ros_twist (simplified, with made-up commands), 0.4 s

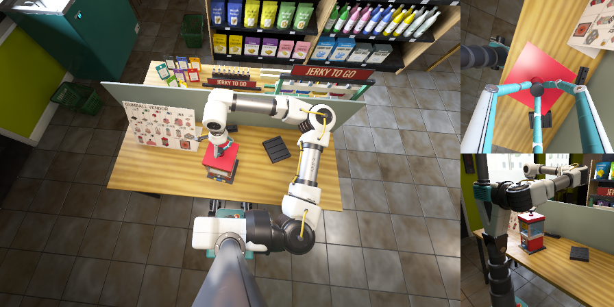R 383 58 332, 0 0 -100, 98 -19 0, 28, tips 0 -21 199, 18 10 199, -17 11 200. Base. Camera 62 -3 1118, 36 1 -93, 3 -100 0

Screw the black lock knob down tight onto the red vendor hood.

twist: {linear: {x: 0.001, y: 0.000, z: 0.000}, angular: {x: 0.00, y: -0.02, z: -2.06}}
gripper: {position: 0.013}
thumb: {thumb_x: 0.000, thumb_y: 0.000, thumb_z: 0.000}
index: {index_x: -0.005, index_y: 0.000, index_z: -0.001}
middle: {middle_x: 0.002, middle_y: -0.003, middle_z: -0.002}
cmd_vel: {linear: {x: 0.000, y: 0.000}, angular: {z: 0.000}}
